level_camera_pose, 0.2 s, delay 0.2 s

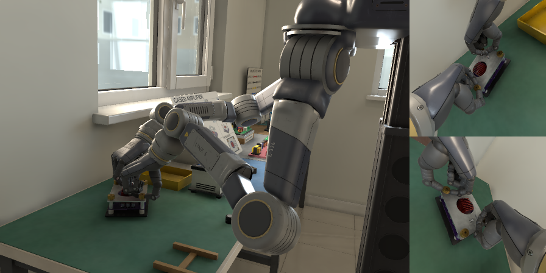R -201 349 910, -7 99 -9, -69 -11 -71, 0, tips 16 42 103, 20 51 105, 7 45 63, -10 43 56, -22 42 51. L -140 343 808, 0 100 0, 94 0 -35, 7, tips 19 -31 106, 18 -62 107, 7 -44 71, -10 -41 63, -21 -40 57. Base. Camera 386, 1 21 98, 100 -5 0
R450587477493599491431489429000t500500500i500500500m500500500r500500500l500500500 L465586452500600500594500465007t500500500i500500500m500500500r500500500l500500500 B500500500

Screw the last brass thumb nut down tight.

R450591478494600493431491428000t502504500i501494499m500499500l500500501 L465586452501600500594499465000t498488496i502514495r500500499
